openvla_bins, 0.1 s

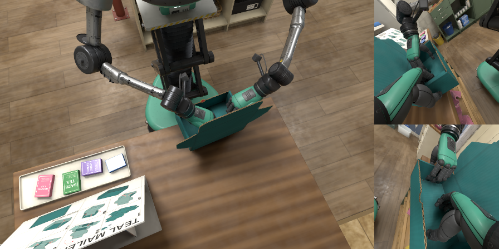R 60 -3 842, 0 37 93, 98 18 -7, 63, tips 14 7 124, 21 85 125, 4 85 125, -13 86 122, -28 88 109. L 187 -63 855, -7 38 92, 91 -36 22, 3, tips 16 -40 123, 22 -58 125, 4 -59 125, -12 -60 121, -27 -60 109. Base. Camera 1598, 1 -37 -93

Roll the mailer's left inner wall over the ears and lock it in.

128 128 128 128 128 128 160 128 128 128 128 128 128 128 128 128 128 128 128 128 128 128 128 129 130 129 129 128 1 128 128 128 128 128 128 128 128 128 128 128 128 128 128 128 128 128 128
